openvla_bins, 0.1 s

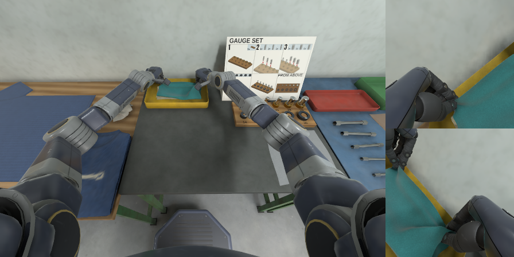R 28 -241 810, -19 25 95, -42 -90 14, 0, tips 15 39 126, 17 49 125, 4 47 125, -13 47 122, -28 49 109. L -173 -253 813, 6 21 98, -12 97 -20, 0, tips 16 -47 123, 23 -54 127, 4 -48 125, -12 -47 122, -28 -49 110. Base. Head 0 54. Camera 582, 0 -58 -82

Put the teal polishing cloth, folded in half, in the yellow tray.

128 127 132 130 128 130 0 128 128 128 128 128 128 128 128 128 128 128 128 128 128 128 128 127 131 130 128 128 0 128 128 128 128 128 128 128 128 128 128 128 128 128 128 128 128 128 128 128 128
